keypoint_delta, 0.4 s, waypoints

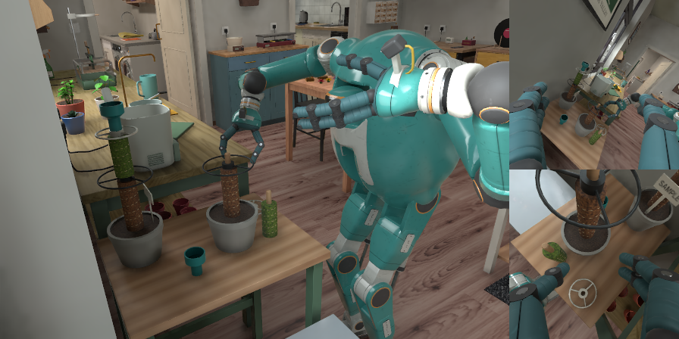R -65 433 1072, -24 84 -48, -97 -16 21, 71, tips 0 -44 145, 12 43 146, -12 43 147. L 107 131 597, -79 7 61, 53 -44 73, 126, tips 0 75 145, 12 -74 147, -12 -74 147. Base. Camera 665, -2 41 91, 100 4 0

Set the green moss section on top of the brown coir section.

R629618497438439431456459500t500499500i500500500m500500500 L500500500 B500500500
